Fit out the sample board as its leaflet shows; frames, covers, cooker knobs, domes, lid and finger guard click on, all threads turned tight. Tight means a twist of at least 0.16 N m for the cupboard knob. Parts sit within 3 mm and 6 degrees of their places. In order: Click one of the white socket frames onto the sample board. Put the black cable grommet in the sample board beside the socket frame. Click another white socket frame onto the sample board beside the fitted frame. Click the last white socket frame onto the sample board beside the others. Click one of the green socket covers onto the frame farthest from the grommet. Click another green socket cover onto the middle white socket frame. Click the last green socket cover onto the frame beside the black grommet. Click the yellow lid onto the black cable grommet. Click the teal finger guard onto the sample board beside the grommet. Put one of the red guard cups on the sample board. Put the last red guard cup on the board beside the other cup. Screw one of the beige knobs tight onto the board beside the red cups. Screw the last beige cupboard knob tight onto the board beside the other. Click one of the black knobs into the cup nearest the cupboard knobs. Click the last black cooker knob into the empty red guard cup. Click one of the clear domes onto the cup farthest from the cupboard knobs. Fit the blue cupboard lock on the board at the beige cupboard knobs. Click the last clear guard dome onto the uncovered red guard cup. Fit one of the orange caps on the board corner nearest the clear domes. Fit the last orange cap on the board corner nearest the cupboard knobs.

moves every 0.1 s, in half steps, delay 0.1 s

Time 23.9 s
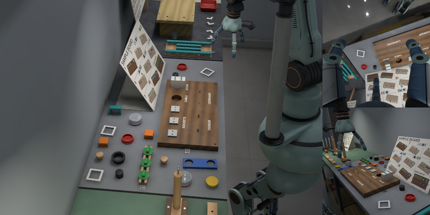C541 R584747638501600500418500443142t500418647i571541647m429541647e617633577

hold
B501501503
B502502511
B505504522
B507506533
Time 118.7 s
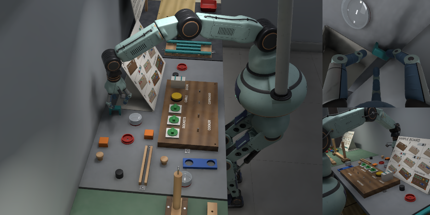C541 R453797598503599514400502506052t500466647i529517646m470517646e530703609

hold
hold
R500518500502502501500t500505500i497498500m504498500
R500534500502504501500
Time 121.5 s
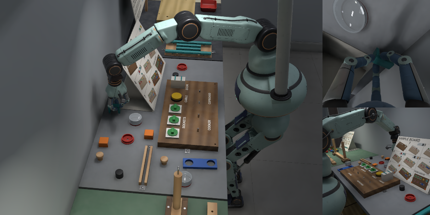C541 R454801597502599515401501512018t500488645i518509645m483509645e530703608

R598458446497544500500
R605466447497550500500
R611470466497554500500
R615470494497558500500t500511494i481491489m518493490
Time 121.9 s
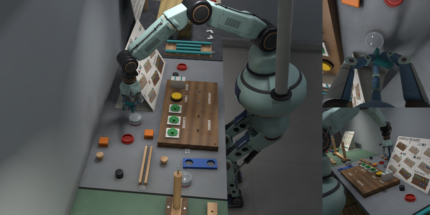C541 R474792587504599512409499541018t500488645i518509645m483509645e539682605

R611468529498562499500
R601466559497564498500
R584470581498562496500
R575472597501562496500
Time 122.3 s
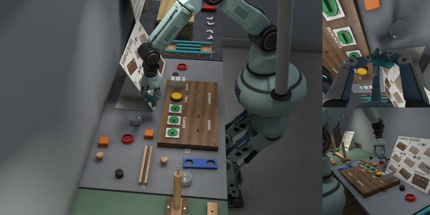C541 R497785592507599508436499577018t500488645i518509645m483509645e552664610

R566474602501560496500
R560476606501558496500
R560478610504556495500
R558482609504550495500i480492489m518493491
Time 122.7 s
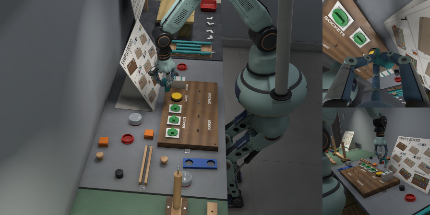C541 R511780610511599504470500595018t500488645i518509645m483509645e562652622

R552494597504542495500
R544510581504532495500
R525522549502518497500
R509528522501510498500
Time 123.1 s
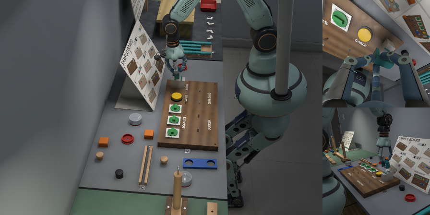C541 R524778634515599500507499600018t500489645i518509645m483509645e568648631

R501522506
R500514503
R500506500
hold
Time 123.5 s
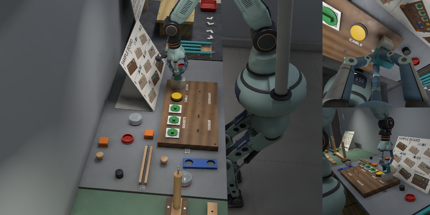C541 R525783636516599500512498599018t500489645i518509645m483509645e565650633

Rt501510495i479492489m519494491
hold
hold
R500502500
R499504502
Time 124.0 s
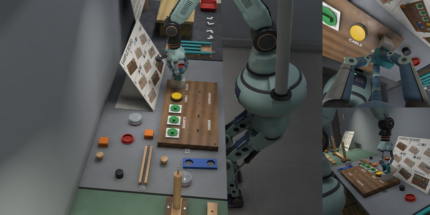C541 R525783636516599500511498599018t500489645i518510645m483510645e565650633

R499508502
R500510500
R500512500
R500512500
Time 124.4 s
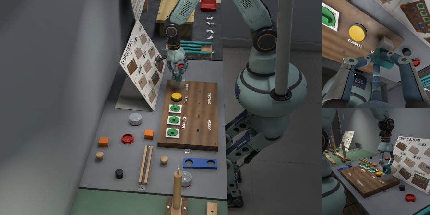C541 R525784636516599500511498599018t500489645i518510645m483510645e564651633

R500510500
R500510500
R500512500
R500512500t501509495i478492488
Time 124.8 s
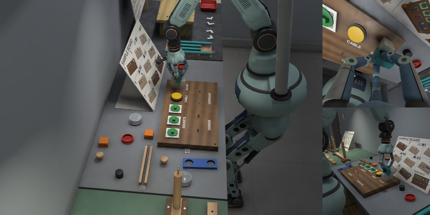C541 R525787636516599500511498599018t500489645i518510645m483510645e562652633

R500512500
R500512500
R500510500
R500510500
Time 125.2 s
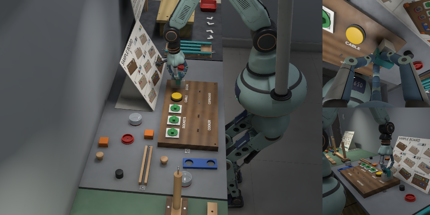C541 R525789636516599500511498599018t500489645i518510645m483510645e560653633

R500512500
R500500500t501508496i480493489m520494490
hold
Rt501509496i479492489
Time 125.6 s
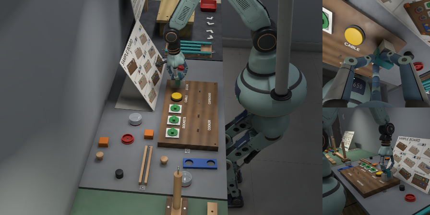C541 R525791636515599500511498599018t500489645i517510645m483509645e560654633

Rt501508496i478491488
Rt501508496i480492489
hold
Rt501507497i482493491m517494492
Rt500503499i492497497m508498497
Rt500499500i501500500m499500500
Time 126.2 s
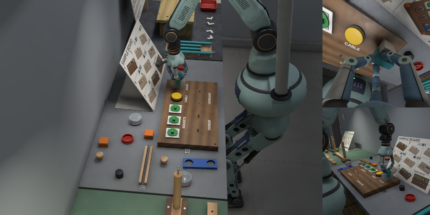C541 R525791636515599500511498599018t500488645i517510645m483510645e560654633

R500500500t500497500i502501500m498502500
R500498500t500496500i504502500m497502500
R500486500t500489500i506504500m495504500
R502472501t500490501i506504501
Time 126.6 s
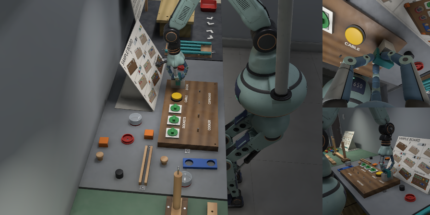C541 R525790636515599500511498599023t500486645i519511645m480511646e560654633

R504474515i502502501m499501501
R506490535t500497501i498499501
R504498531
hold
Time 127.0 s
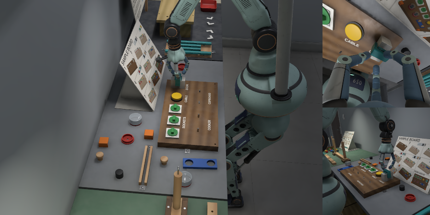C541 R526786640515599500511498599036t500476646i524514646m477513647e563651634

R500500500
hold
Rt500504500i497499500m503498500
Rt500512500i490494500m511494500
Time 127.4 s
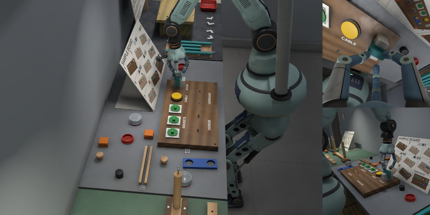C541 R526786641516599500511498599034t500475647i522512646m478513647e563651635

Rt500512500
Rt500505500
Rt500505498i494497497m506496497
Rt500503500i498499500m503498500
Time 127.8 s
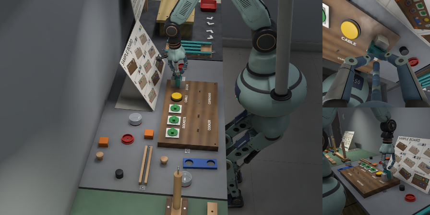C541 R526786641516599500511498599013t500486647i513507647m487507647e563651635

Rt500504498i496498498m505497497
Rt500508496i490494495m511494494
Rt500501500i500499500m501500500
R500508500t500504499i496497498m505497498
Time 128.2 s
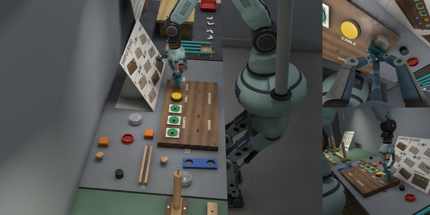C541 R526786641516599500511498599004t500490645i509505645m492505645e563651635

R500518500t500501500i499500500m501500500
R500520500t500499501i501501501m499500501
R500518500t500497501i502502502m497502502
R502518501t500496502i504502502
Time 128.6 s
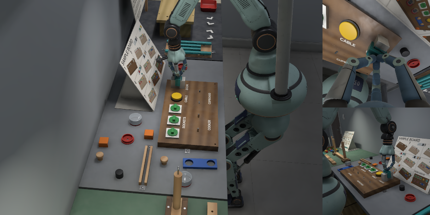C541 R526788641516599500511498599000t500492645i507504644m493504645e562653635

R500520503t500499501i499500500m502498499
Rt500503499i496497498m507496496
Rt500506498i492495496m510494494
R499508502i491495496m510494494
R500496503i491495495m510494493
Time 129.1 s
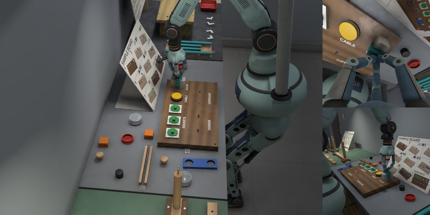C541 R526789641515599500511499599000t500493644i506504644m494504645e561653635

R500492503i492495495m509494494
R500494500501500498500t500496502i504502503m497502502
hold
R500500500i503502502
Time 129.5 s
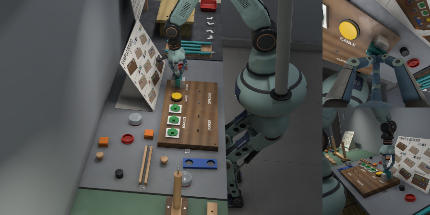C541 R526788642516599500511498599000t500492645i507504644m493504645e562652635

hold
hold
R503484510t500488500i510506500m489506500
R505470526500500503500t500476500i521512500m479512500
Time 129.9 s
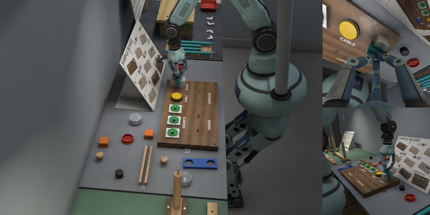C541 R526788642516599500511498599005t500489646i509506646m491505647e562652635

R511482566501500506500t500471500i527516500m473516500
R516504602500500507500t500478500i521512500m479512500
R520522623498500509500
R522534624502500511500
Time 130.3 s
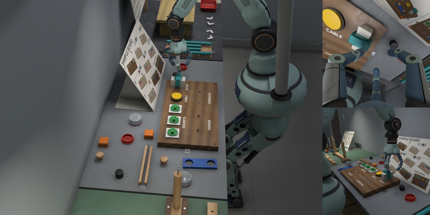C541 R528785658511599499512499599066t500458647i535521647m465521647e566650640

R522540624502500511500
R521544621502500511500
R518550606503500510500
R513554582502500507500
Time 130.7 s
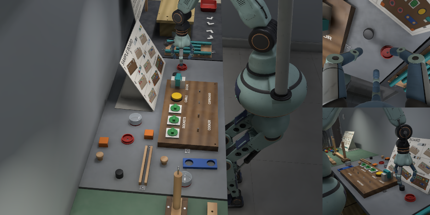C541 R532793681504600499512501599072t500456647i538522647m462522647e564655655

R509550552502500504500
R502538521
R502524504
R500512500
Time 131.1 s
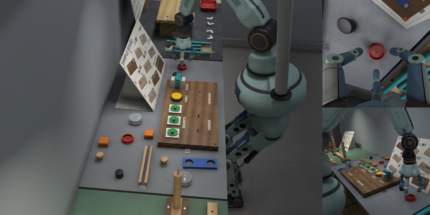C541 R534803693501600499512501599072t500456647i538522646m462522647e561663665

hold
hold
hold
R500518500502500501500t500505500i496497500m504497500
R499534502
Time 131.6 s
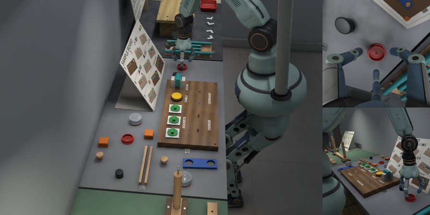C541 R534804693501600500512500599072t500456647i538522646m462522647e560664666

R499534502t500505500i496498500m504498500
R500522500t500505500i496498500m505498500
R501512498t500505500i496498500m505498500
Rt500505500i496498500m504497500
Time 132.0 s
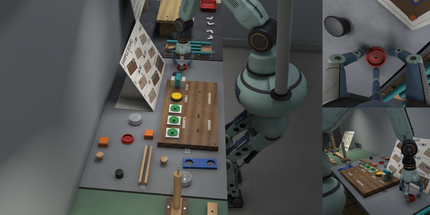C541 R534811693501600500512500599061t500462647i534520647m466520647e557668668

Rt500505500i496498500m504497500
Rt500505500i496498500m504497500
Rt500505500i496498500m504498500
Rt500505500i496498500m505498500
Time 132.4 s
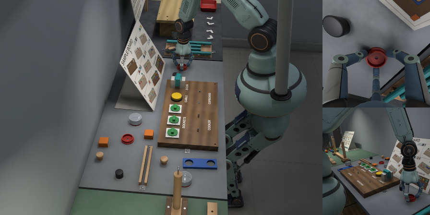C541 R534811693501600500512500599051t500468647i530517647m471517647e557668668

Rt500501500i499499500m502499500
Rt500505498i494496498m507496498
Rt500509496i488493495m512493495
Rt500511496i485491494m514491494
R500496500i486492495
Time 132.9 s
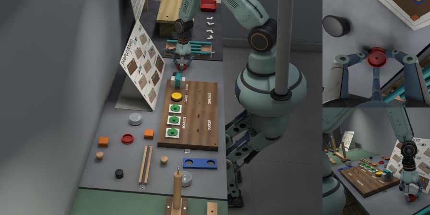C541 R534811693501600500512500599045t500471646i528516646m474516647e557668668

R500478500
R500454500
R500420500
R500396493500496500500
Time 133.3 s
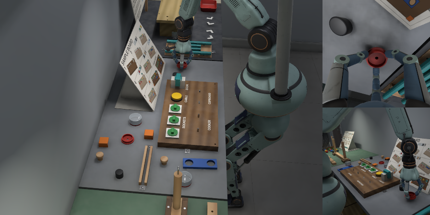C541 R534806693500600500512500599044t500471646i527516646m474515646e559665666

R501408456500480500500
R498434416500462500500
R497462388498448499500
R496482376498440499500
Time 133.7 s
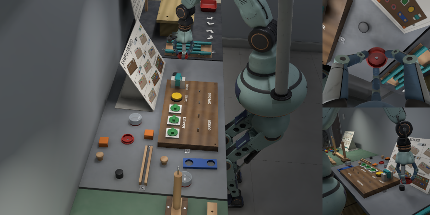C541 R534787684500600501497499600044t500471646i527516646m474515646e570651654

R496494372498432499500
R500496370498428499500
R505498371498426499500
R508498370498422499500
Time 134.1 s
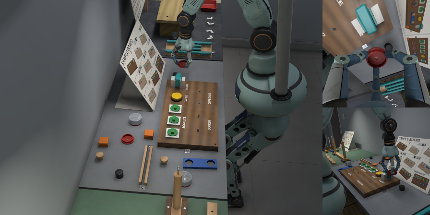C541 R534785657500600501451499587044t500471646i527516646m474515646e573646641

R511498373498422499500
R515496371498422499500
R520496370498422499500
R525498371497424498500
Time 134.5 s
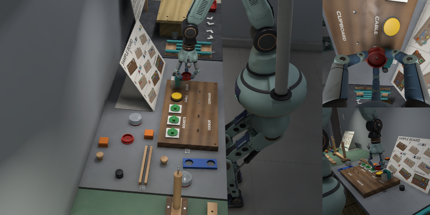C541 R536784634500600502415499552044t500471646i527516646m474515646e575644630

R528498370496426499500
R531500373496432499500
R533504377498438499500
R532516381498444499500
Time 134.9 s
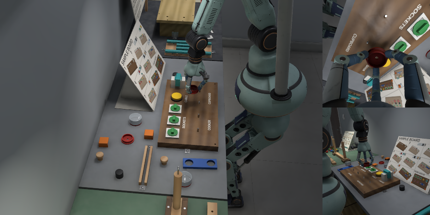C541 R541783607500600501400500500044t500471646i527516646m474515646e577643620

R524542408497458498500
R515564444497472498500m514493494
R505560474497486500500
R502546491
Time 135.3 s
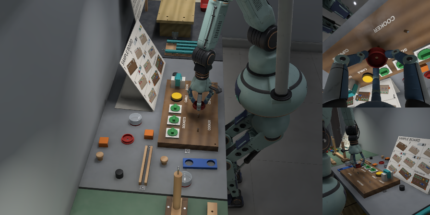C541 R547791584501600501407501462044t500471646i527516646m474515646e571648608

R501526498
R500514500
hold
R500502500
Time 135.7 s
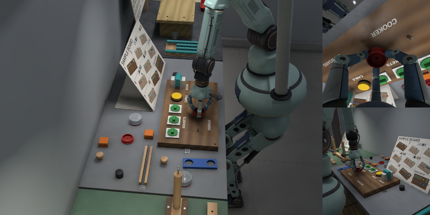C541 R547798583500600500408500461044t500471646i527516646m474515646e566653604

hold
hold
R500504500
R500506500
R499508502
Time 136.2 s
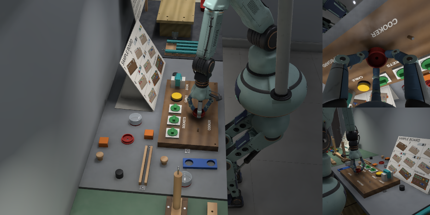C541 R547798583500600500408500461044t500471646i527516646m474515646e566653604

R499510502
R500512500
R500512500
R500512500
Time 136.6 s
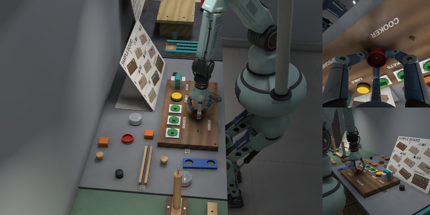C541 R547800583500600500408500461044t500471646i527516646m474515646e564655603

R500512500
R500512500
R500510500
R500510500
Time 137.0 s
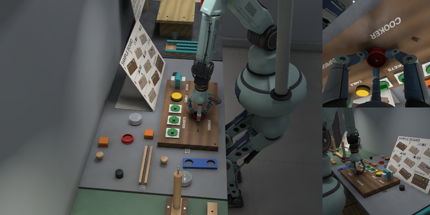C541 R547803583500600500408500461044t500471646i527516646m474515646e562657602

R500512500
R500500500
hold
hold
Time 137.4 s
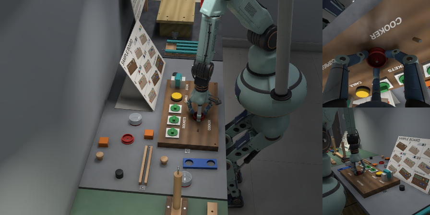C541 R547804583500600500408500461044t500471646i527516646m474515646e562657601

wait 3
Rm512493496
Rt500505498i494496498m506496498
Rt500499500i501500500m500501500
Rt500498500i502501500m498501500
R500496500t500496500i504502500m497502500
R496478499501502498500t500487500i510506500m490506500
